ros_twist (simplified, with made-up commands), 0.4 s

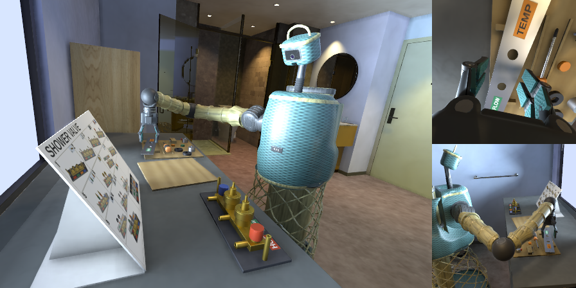R 539 -596 58, 0 0 -100, -79 62 0, 69. Base. Camera 1194 411 364, -75 -61 -25, -65 76 9

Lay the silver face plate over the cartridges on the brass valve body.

twist: {linear: {x: -0.009, y: 0.013, z: -0.009}, angular: {x: 0.00, y: 0.00, z: 0.01}}
gripper: {position: 0.069}
cmd_vel: {linear: {x: 0.000, y: 0.000}, angular: {z: 0.000}}
